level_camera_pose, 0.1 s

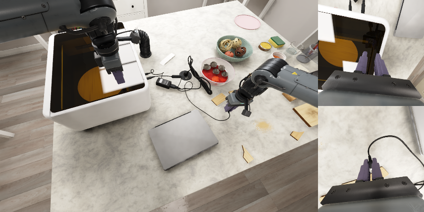R 378 607 291, 0 100 -1, -100 0 -4, 11. L -150 374 313, 0 100 -1, 31 -1 -95, 24. Base. Camera 656, 0 89 45, 100 0 0
R595652323500600499400500496011 L463593328500600499531499405024 B500500500

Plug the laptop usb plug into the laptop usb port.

R591646323500600499404500473000 L462594328500600500531500405024
